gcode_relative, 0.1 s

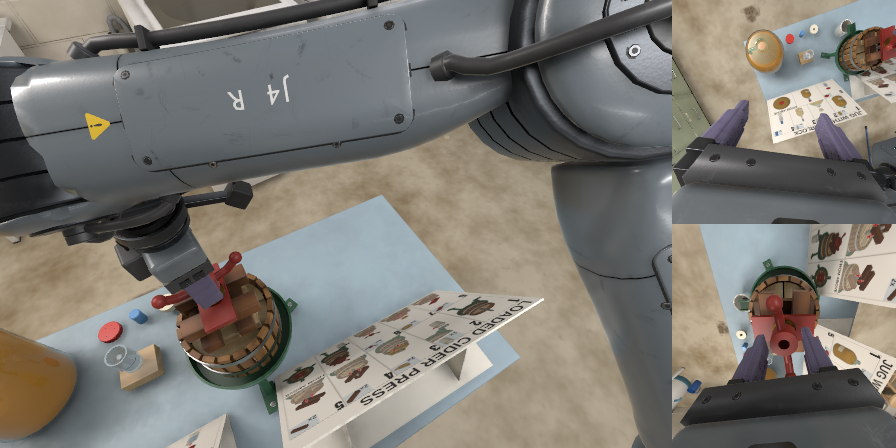R 477 35 327, 0 0 -100, -99 -16 0, 48. L 434 442 563, 18 -11 -98, -48 -88 1, 94. Base. Head -29 53. Camera 225 -35 705, 53 -29 -80, -48 -88 0

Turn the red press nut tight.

T1 G91 G1 X11.3 Y1.6 Z5.5 A0.0 B0.0 C0.0 S8.0
